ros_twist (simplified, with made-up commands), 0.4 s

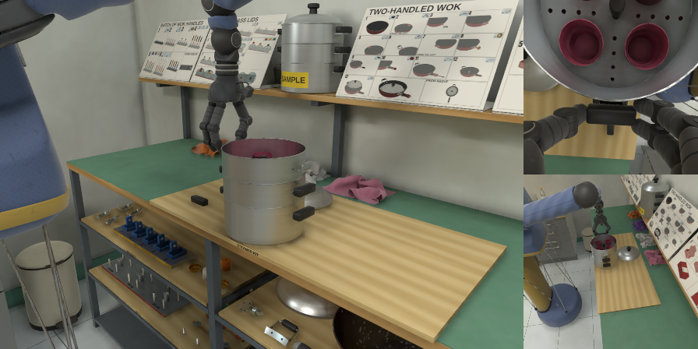R 640 -1 224, 0 1 -100, -100 -3 0, 55, tips 0 -39 176, 15 38 177, -15 38 178. Camera -44 -806 473, 68 67 -31, 70 -71 0

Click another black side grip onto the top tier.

twist: {linear: {x: 0.001, y: -0.001, z: -0.024}, angular: {x: 0.00, y: 0.00, z: 0.00}}
gripper: {position: 0.040}
thumb: {thumb_x: 0.000, thumb_y: 0.004, thumb_z: 0.000}
index: {index_x: 0.000, index_y: 0.000, index_z: 0.000}
middle: {middle_x: 0.000, middle_y: 0.000, middle_z: 0.000}
